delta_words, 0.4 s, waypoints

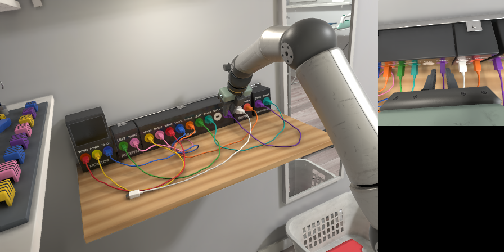R 93 406 1012, -22 85 49, 92 0 40, 24. Base. Camera 482, -6 40 91, 99 15 0

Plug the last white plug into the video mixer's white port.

R left 92 up 10 near 117 tipnear 1 ccw 23 open 5 B500500500
